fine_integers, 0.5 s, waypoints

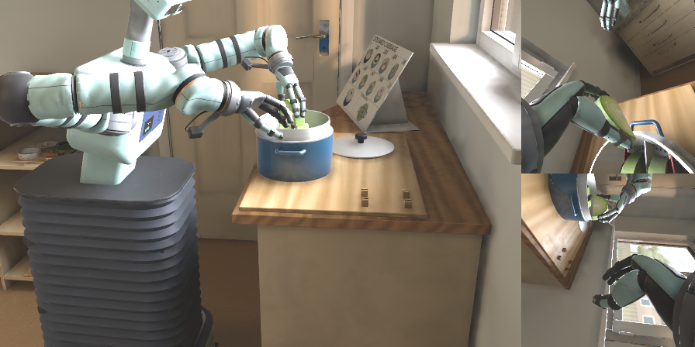R 519 -338 264, 76 0 -64, 22 94 26, 31, tips 13 18 105, 18 61 105, 3 62 106. L 502 -23 207, 9 -13 -99, -55 82 -16, 79, tips 13 7 104, 18 -84 106, 3 -85 105. Base. Camera 648 -1375 589, -15 92 -37, 99 15 -3
51862,-33807,26409,3981,22434,1878,3060,1274,1810,10452,1755,6102,10543,305,6158,10559,50166,-2297,20714,-9022,29468,-2367,7906,1284,729,10426,1797,-8417,10571,337,-8458,10548,0,0,0

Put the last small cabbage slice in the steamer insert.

51883,-33764,26429,3985,22426,1877,3064,1200,1838,10456,1751,6076,10542,309,6156,10558,55899,9108,18491,53,31232,-2425,6418,1384,-972,10726,1697,-7517,10771,338,-7793,10566,-16,-23,-4
